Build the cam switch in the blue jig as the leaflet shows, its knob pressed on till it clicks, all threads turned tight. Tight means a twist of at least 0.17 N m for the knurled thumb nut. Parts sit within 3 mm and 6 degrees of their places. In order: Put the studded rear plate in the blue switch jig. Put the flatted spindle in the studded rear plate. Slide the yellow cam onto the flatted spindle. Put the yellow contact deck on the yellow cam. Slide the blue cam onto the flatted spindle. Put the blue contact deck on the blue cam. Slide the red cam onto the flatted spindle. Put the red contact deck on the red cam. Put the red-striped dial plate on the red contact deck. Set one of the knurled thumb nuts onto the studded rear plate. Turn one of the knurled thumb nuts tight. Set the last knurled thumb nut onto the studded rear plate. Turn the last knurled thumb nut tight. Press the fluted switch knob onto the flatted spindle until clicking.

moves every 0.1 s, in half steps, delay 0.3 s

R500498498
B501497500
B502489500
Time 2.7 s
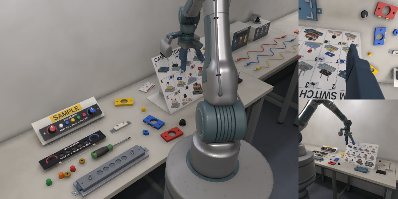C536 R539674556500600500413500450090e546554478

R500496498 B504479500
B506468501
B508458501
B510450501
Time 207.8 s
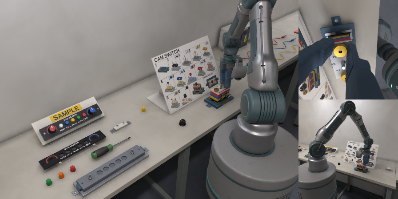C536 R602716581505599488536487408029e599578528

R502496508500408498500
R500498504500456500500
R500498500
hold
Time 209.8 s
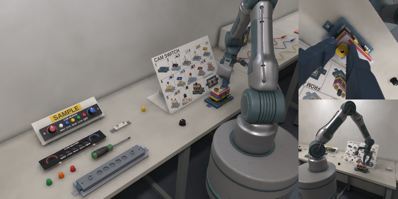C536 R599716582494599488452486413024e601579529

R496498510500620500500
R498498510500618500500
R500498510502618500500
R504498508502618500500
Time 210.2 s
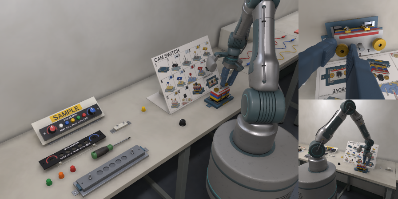C536 R598716584487599497402487483024e602577527

R506498506500616500500
R508500506500612500500
R508500502500606498500
R510500500500602498500
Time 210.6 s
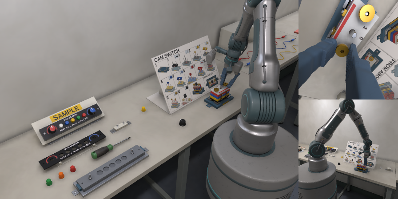C536 R598716587490599508425487565024e602576525

R508500498500580500500
R504498498500542500500
hold
hold
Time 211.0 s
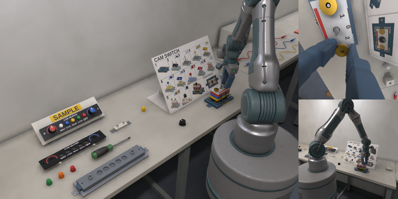C536 R601716588498599513491487599024e601575524

hold
R496498498500482500510
R492498500500460500505
R490498498500434500500
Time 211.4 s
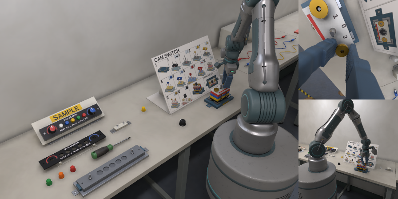C536 R601716588499599513502487599024e600575524

R488498494500412500500
R488496492502398500500
R488496490502390500500
R490498486500386502500
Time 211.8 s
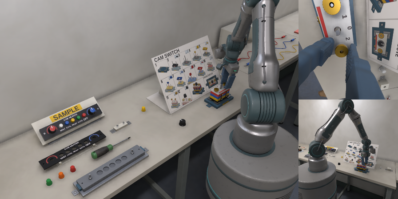C536 R599716588495599512467487593029e601575524

R492498484498382502500
R496498482500380500500
R500496482500380500500
R504496480500380500500
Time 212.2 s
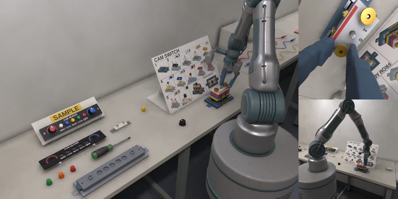C536 R597716586488599505409487539029e602576525

R508498484500380500500
R510498486498380500500
R512498486498380500500
R514498490500382500500
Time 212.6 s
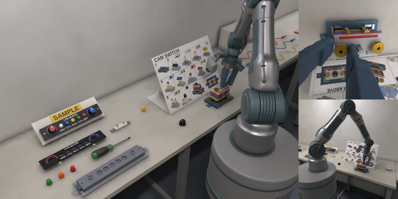C536 R597716583488599494413487453029e602577527

R514496494500382500500
R514496498500380498500
R516498500500380498500
R514498504500382500500
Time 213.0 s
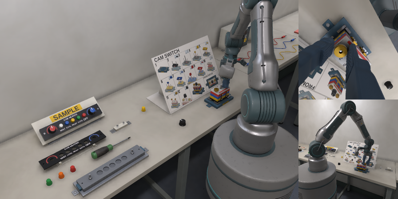C536 R600716581499599487492487401029e600579528

R512496508500382500500
R508496510500380498500
R506498512500380498500
R502498508500408500500
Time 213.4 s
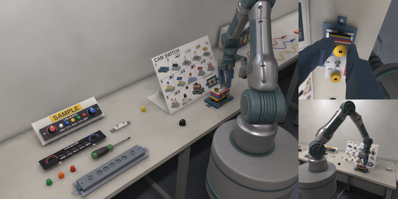C536 R604716582509599491572487432029e598578528

R500498502500456500500
R500496500
R500498498502500500500
hold
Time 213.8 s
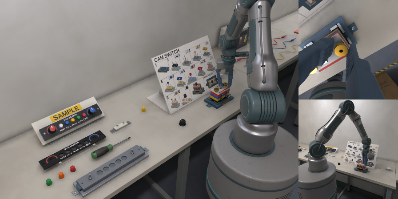C536 R604716584513599498598487488029e597577527

hold
R498496496500518500490
R496496494500542500500
R494496490500574500500
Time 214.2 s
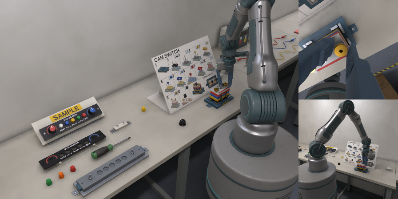C536 R604716584513599499599487490029e597577526

R494496486500602500500
R492496486500618500500
R488498488502620500493
R488498490502620500504
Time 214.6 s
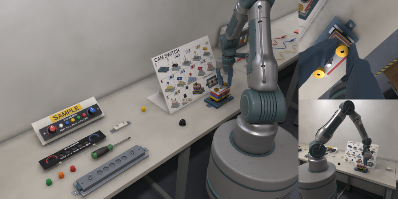C536 R604716583512599494587487452023e597577527

R486496494500620500500
R486498496500620502500
R486498500500618500500
R486498502500618500500
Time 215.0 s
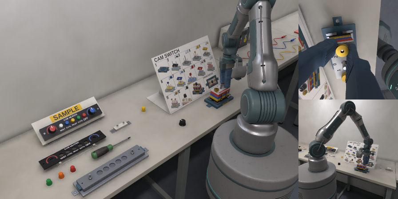C536 R601716581503599488516487402023e599578528

R488498504500620500500
R490498506502620500500
R492498508502620500500
R494498510500620500500
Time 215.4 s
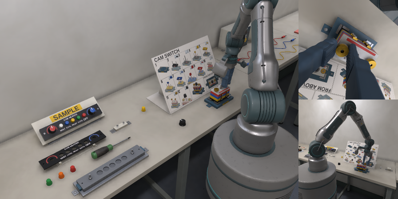C536 R599716582492599490434487426023e601579528

R498498510500618500500
R500498510502618500500
R504498508502618500500
R506498506502616500500
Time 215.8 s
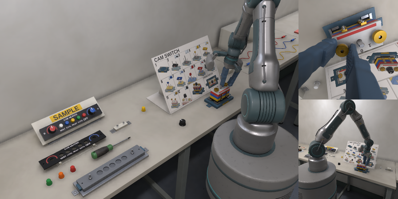C536 R598716585487599500401487505023e602577526

R508498506500612500500
R508498502500606500500
R510498500500602500500
R508498500502580498500
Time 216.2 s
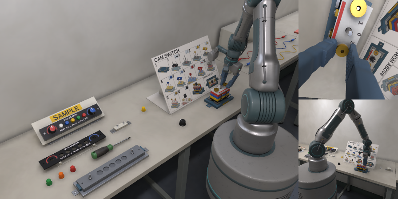C536 R599716587492599510440487579023e602575524

R504498498500542498500
hold
hold
hold
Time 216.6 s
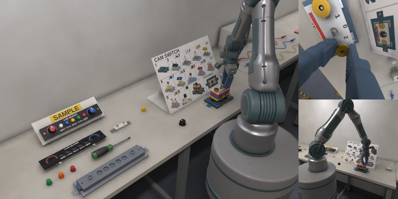C536 R601716588500599513502487599023e600575524

hold
hold
R500498496
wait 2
R496498498500482500510
R494498498500460500506
R490498498500434500500
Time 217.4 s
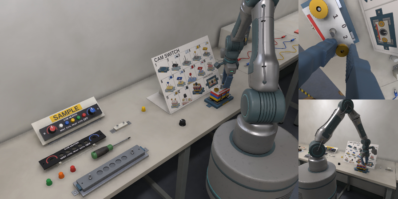C536 R601716588500599513502487599023e600575524

R488498494500412500500
R488498490500398500500
R488498488500392502500
R490498486500386502500
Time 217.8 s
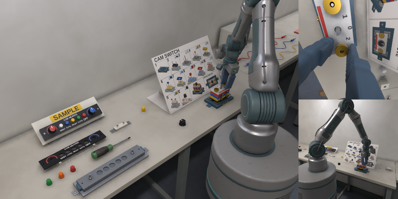C536 R599717588495599511458488590029e601575524

R492496484500382502500
R496496482500380500500
R500496484500380500500
R504498484500380500500
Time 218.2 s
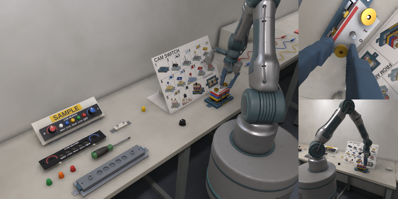C536 R597717586488599505409487540029e602576525

R506498484500380500500
R508498484500380500500
R512498486498380500500
R514498490498382500500
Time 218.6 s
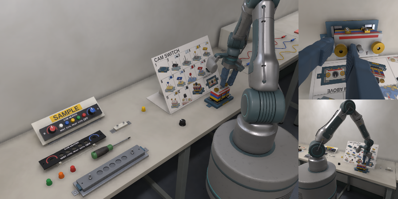C536 R598717583489599494412487454029e602577527

R514496494500382500500
R516496498500380500500
R516496500500380498500
R514498504500382498500
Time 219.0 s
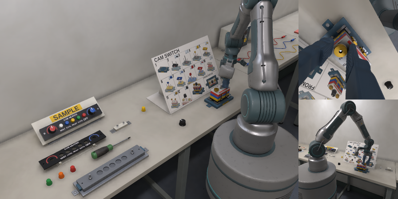C536 R600717581499599487492487401029e600578528

R512498506500382500500
R510498510500380500500
R506496512500380500500
R502496510500408498500
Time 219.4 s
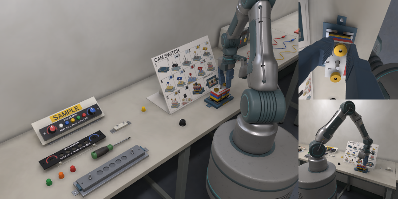C536 R603717581508599490564487424029e599578528

R500498504502456498500
hold
hold
hold
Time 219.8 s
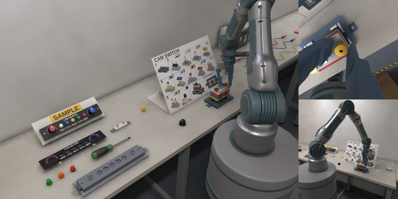C536 R604716584513599498598487488029e597577527

R498496496500518500489
R496496494500540502500
R494496490500574502500
R494496488500604500500
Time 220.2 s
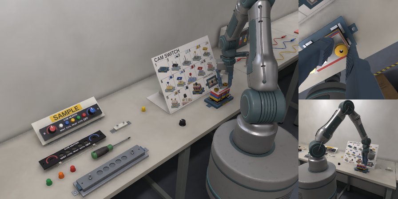C536 R604716584513599498598487484029e597577526

R492498486500616500500
R490498488500618500500
R488498490500620500500
R486498494500620500500
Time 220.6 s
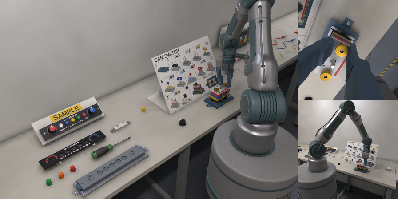C536 R603716582510599491573487433029e598578527

R486498496500618500500
R486498500500618500493
R486498502502620500500
R488498504502620500504
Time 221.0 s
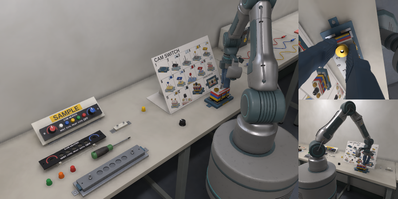C536 R601716581500599487494487401024e600579529

R490498508502618500500
R492498508500618500500
R494498510502620500500
R498498510502620500500
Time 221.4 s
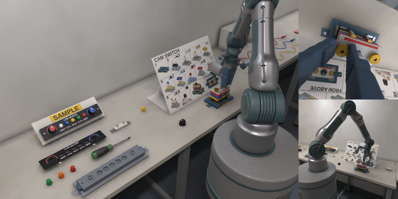C536 R598717583490599492419487443024e602578528

R502498510500620500500
R504498508500618500500
R506498508502614500500
R508498506502610500500
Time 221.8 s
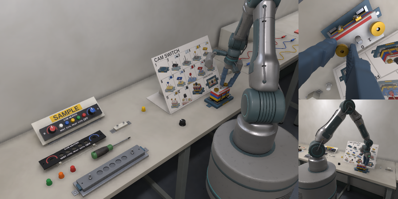C536 R598717586488599504408487538024e602576525

R510498502500606500500
R510498500500602498500
R508498498500582498500
R504498498502542500500
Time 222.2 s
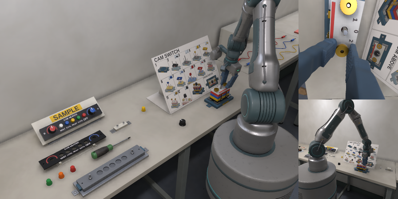C536 R599717588494599511457487589024e601575524

hold
hold
R496498498500482498510
R494498500500460500505
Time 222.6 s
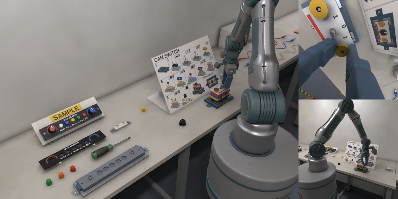C536 R601717588500599513502487599024e600575524

R490498498500432500500
R488496494502408500500
R488496492502394502500
R488498490500388502500
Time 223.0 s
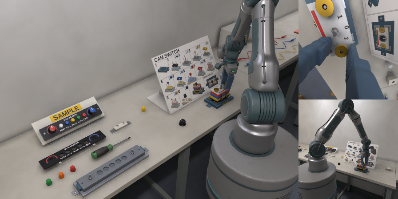C536 R600717588497599512483488598029e600575524

R490498486500384500500
R492498482500382500500
R496496482500382500500
R500496482500380500500
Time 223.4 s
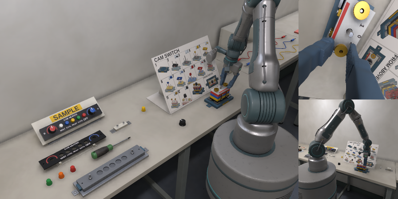C536 R597717587489599506413487547029e602576525

R504498482498380500500
R508498484498380500500
R510498486500380500500
R512498486500380500500
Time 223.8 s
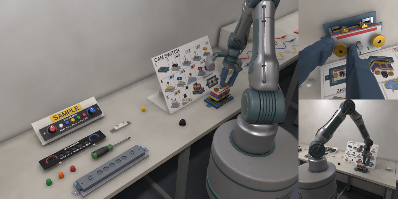C536 R597716583488599497405487472029e602577526

R514496490500382500500
R514496496500382500500
R514498498500380498500
R516498500500380498500
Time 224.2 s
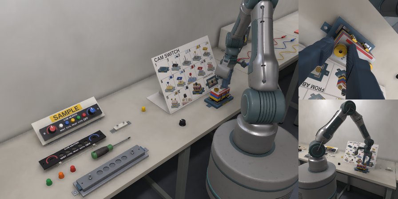C536 R599717581495599488462487408029e601578528

R514496504500382498500
R512496508500382498500
R508498510500382500500
R506498512500382500500
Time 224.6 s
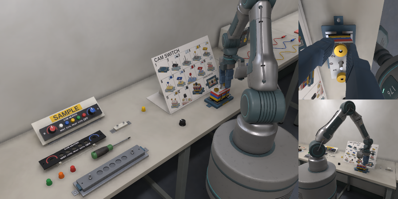C536 R603717581506599489548487413029e599578528

R502498508500412498500
R500496502500458498500
hold
hold
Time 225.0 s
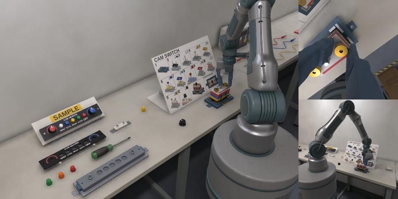C536 R604717584512599497597487480029e598577527

R500498498500506500486
R498498496502520500500
R496498494502538500500
R496498490500568500500
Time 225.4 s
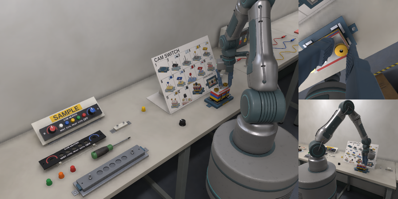C536 R604717584513599498599487489029e597577526

R494498488500596500500
R492498486500608500500
R490498488502610500500
R488498490502610500500
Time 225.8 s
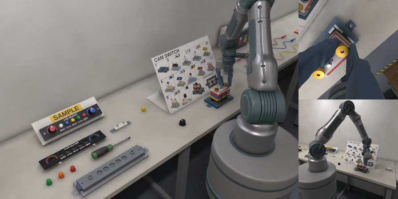C536 R604717583512599494587487453023e597578527

R488498492500610502500
R486498494500610502500
R486498498500610500500
R486498500500610500500
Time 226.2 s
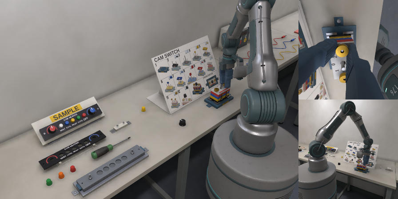C536 R602717582504599488525487404023e599579528

R488498502502610500500
R490498506502610500500
R490498506500610500500
R492498508500610500500
